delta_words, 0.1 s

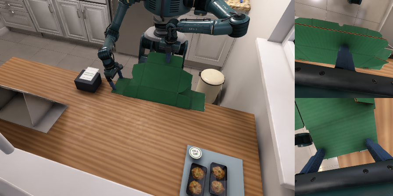R -168 804 836, 27 96 -8, -30 0 -96, 100. L 140 652 881, -1 100 -1, 95 0 -30, 0. Base. Camera 1621, 2 75 66, 100 -3 0

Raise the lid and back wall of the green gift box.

R left 4 down 8 tipleft 1 close 1 L left 14 up 49 near 45 tipaway 0 open 1 B500500500
